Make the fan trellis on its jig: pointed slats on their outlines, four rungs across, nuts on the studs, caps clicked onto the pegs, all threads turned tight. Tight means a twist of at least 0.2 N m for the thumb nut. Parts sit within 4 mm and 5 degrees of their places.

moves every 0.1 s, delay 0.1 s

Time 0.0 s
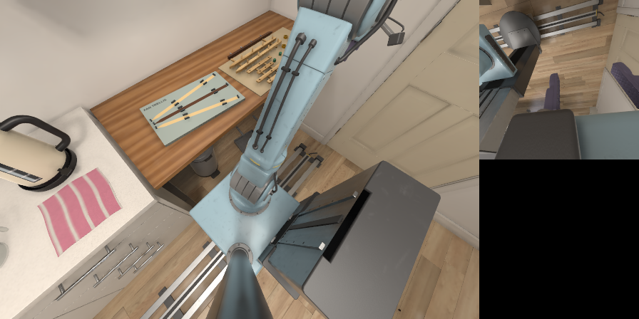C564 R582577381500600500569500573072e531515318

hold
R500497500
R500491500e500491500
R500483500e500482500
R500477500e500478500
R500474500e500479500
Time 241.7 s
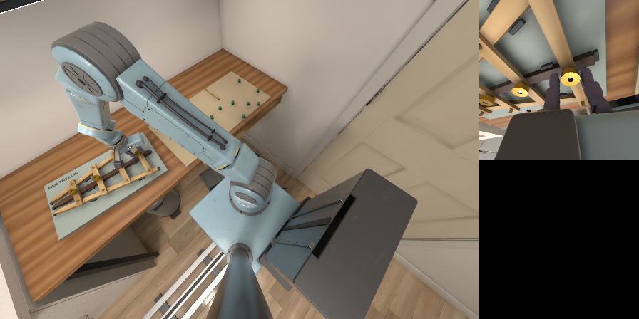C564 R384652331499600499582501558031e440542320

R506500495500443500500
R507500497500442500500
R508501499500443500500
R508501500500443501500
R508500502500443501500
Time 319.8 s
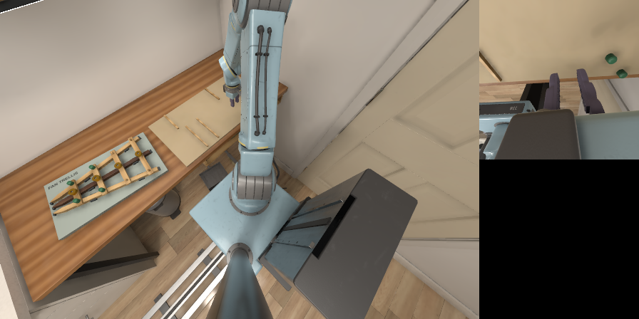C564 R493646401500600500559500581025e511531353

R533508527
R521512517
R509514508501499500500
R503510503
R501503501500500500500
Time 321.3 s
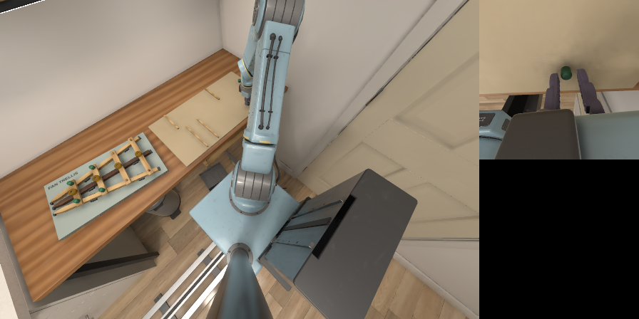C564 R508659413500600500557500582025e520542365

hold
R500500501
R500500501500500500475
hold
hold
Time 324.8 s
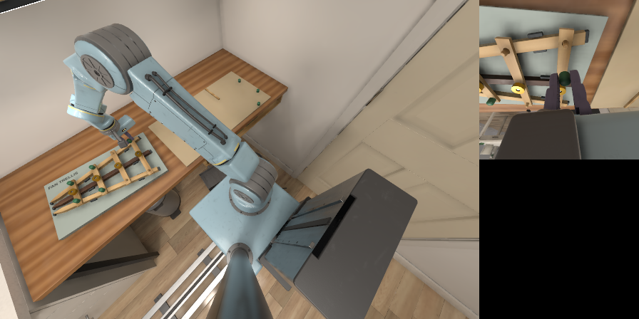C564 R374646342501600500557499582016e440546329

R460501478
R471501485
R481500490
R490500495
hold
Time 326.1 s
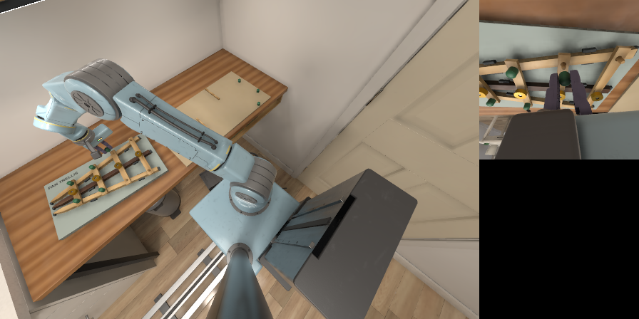C564 R357647333500600500557500582016e428558322

R499506500
R499505499499500500500
R500505499
R500505500
R500506500
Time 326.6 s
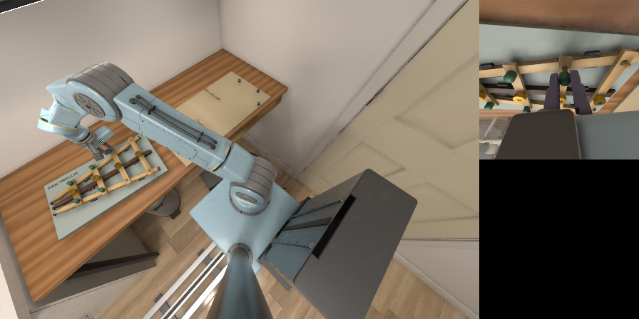C564 R356650333500600499557500582016e427559322

R500506500
R500506500
R500506500
R500504500
hold
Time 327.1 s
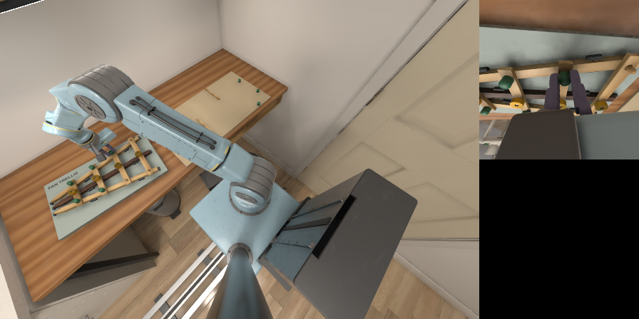C564 R356653333500600499557500582016e426561322

hold
R500501500500500500510
R500501500500500500509
hold
hold
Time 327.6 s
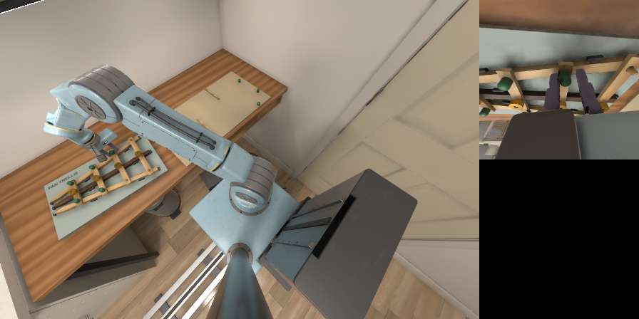C564 R356654333500600499557500582025e426561322

R500497500
R499489499
R500483500
R504488505
R508497510
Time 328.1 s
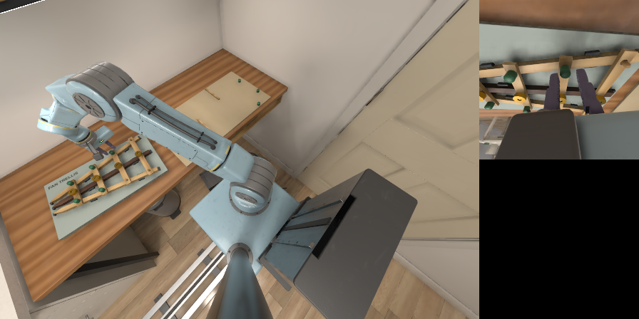C564 R356649333500600499557500582025e427559322

R506504508
R501506503
R499509500
R500512500
R500515500
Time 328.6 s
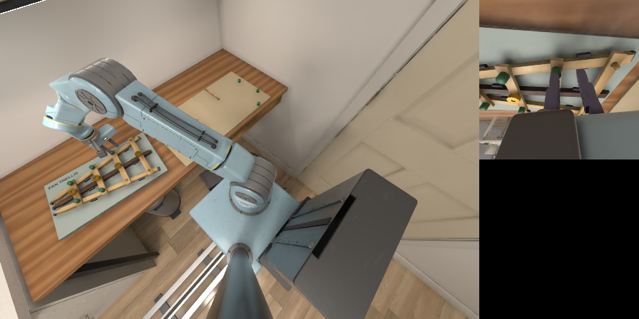C564 R358650336500600499557501582025e428559324

R500518500
R500518500
hold
hold
R500508500e499504503
R500500500e501500502
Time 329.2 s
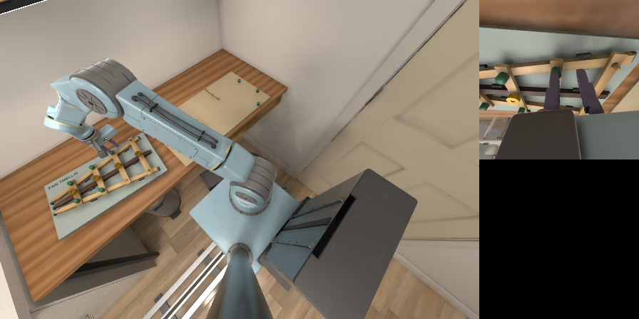C564 R358650336499600499557501582025e427559324

R500494500e502497499
R501488500e504493498
R510482504501501501500e511483501
R522481511
R538487519500502500500
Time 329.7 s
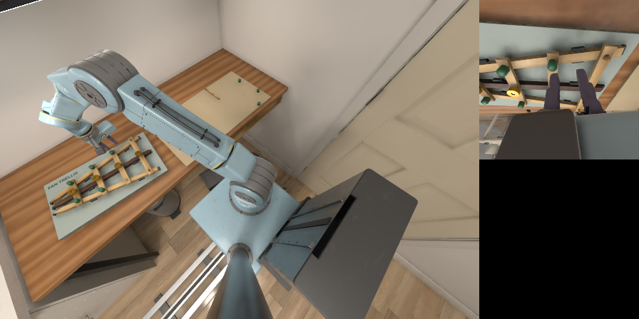C564 R362644337500600500557500582025e431555324

R551496524
R557501527500502500500
R557501526500503500500
R556502526
R556502526500502499500
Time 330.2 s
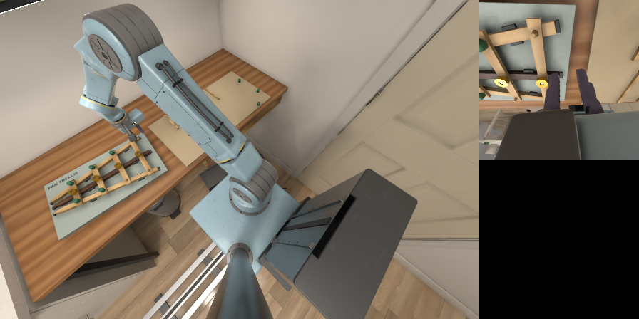C564 R390643350499600500561500580025e448540331

R557502527500502499500
R556501527500502500500
R556502527500502500500
R556502527500503499500
R556502526
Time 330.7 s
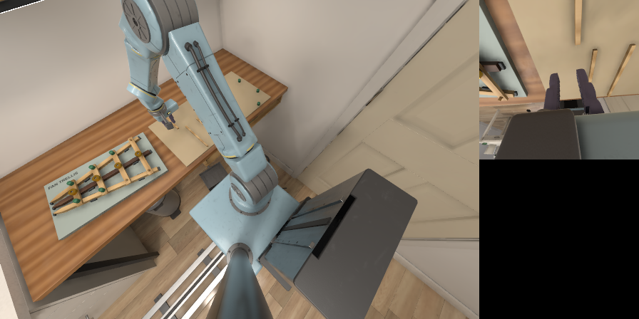C564 R421644365500600500564500577025e466531337

R557502526500502500500
R556501527500502500500
R557501527500502500500
R557502526500503500500
R556502526e534500512
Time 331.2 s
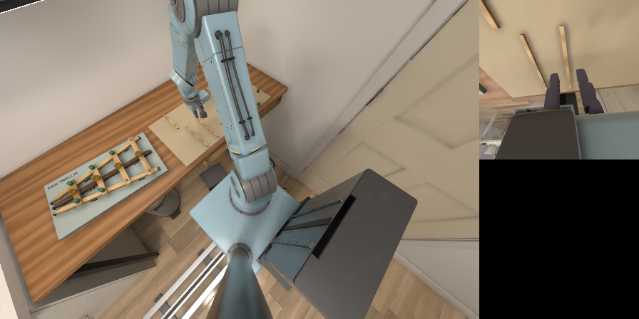C564 R452644380500600500567500574025e484528344

R556502527500502499500e535501512
R556502527500502499500
R556502526500503500500
R557502526
R557501527501502500500
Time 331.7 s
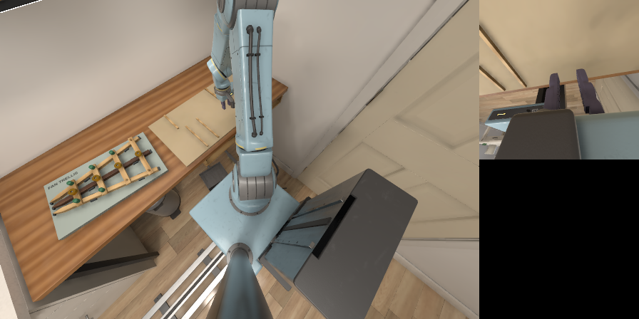C564 R483645395500600500570500571025e502529350

R556502527501502500500
R555502526500502500500
R553502525500503499500
R546505522500503499500
R536509516500502500500
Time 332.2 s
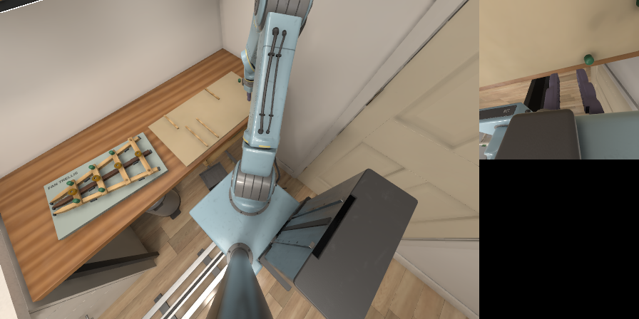C564 R513646409500600500573500568025e520533355

R523513511500502500500
R511514505
R502510502
hold
R500500500
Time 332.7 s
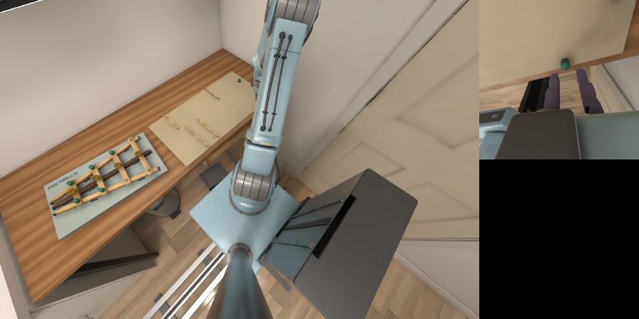C564 R522652413500600500575500566025e526539360

hold
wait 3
R500508500
R501517500501499500500
R501520501
R501517501
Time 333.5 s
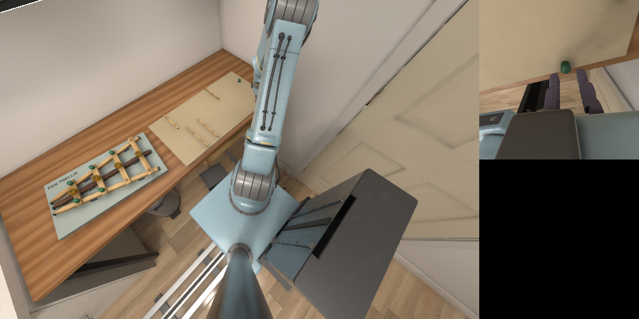C564 R522656413500600501574500567025e526541362

R500511501
R501504501
hold
R501500500500500500475
hold
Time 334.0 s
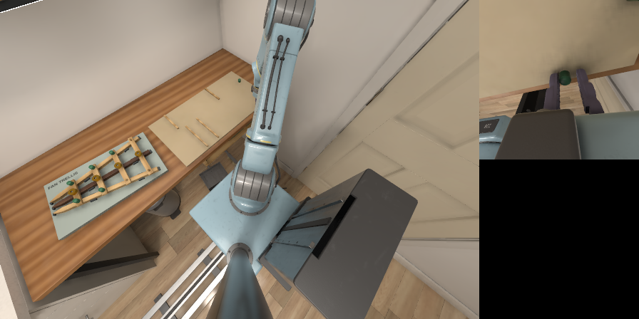C564 R522661414500600501574499567025e527544365

hold
hold
hold
hold
hold
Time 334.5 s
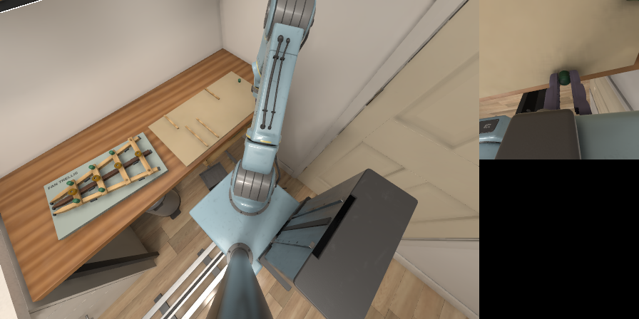C564 R523661414500600501574499567015e527544365

hold
R500495500
R500488500
R499476500
R496467498
R483466486
